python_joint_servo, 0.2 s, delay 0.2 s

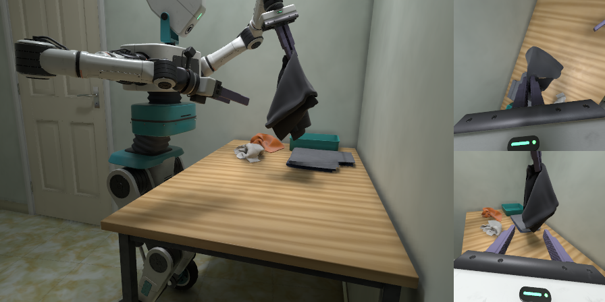R joints 75 94 -80 132 -31 26 -66, 415 -164 1068, 45 85 -28, 88 -47 -1, 78. L joints 121 15 -80 73 94 -101 2, 543 57 1222, 41 -4 -91, -76 -56 -32, 8. Torso joints 341. Base. Camera 758 -1074 1120, -37 90 -22, 92 38 2
right.servo_j([1.302, 1.635, -1.405, 2.296, -0.536, 0.452, -1.159])
right.gripper.move(0.078)
left.servo_j([2.112, 0.268, -1.399, 1.268, 1.641, -1.768, 0.044])
left.gripper.move(0.008)
torso.move(0.341)
base.move(0.000, 0.000, 0.000)

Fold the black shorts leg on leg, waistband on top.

right.servo_j([1.314, 1.545, -1.261, 2.420, -1.241, 0.399, -0.307])
left.servo_j([2.114, 0.292, -1.402, 1.213, 1.618, -1.768, 0.147])
left.gripper.move(0.005)
